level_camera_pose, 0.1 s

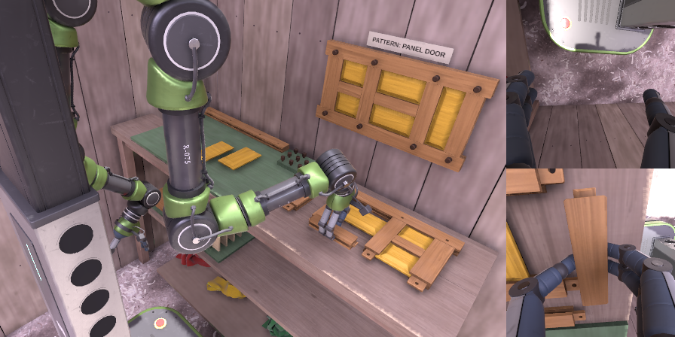R 252 661 729, -2 100 -1, -68 -3 -74, 27, tips 0 -22 144, 12 22 146, -12 22 146. L -400 956 889, -12 98 -13, -68 -17 -72, 126, tips 0 75 145, 12 -74 147, -12 -74 147. Base. Camera 1574, 3 54 84, 100 -5 0
R563665432498600499432497426027t500500500i500500500m500500500 L400739472488598487432483428126t500500500i500500500m500500500 B500500500

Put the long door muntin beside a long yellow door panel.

R564674429498600498432497427012t500528487i500476490m500476490
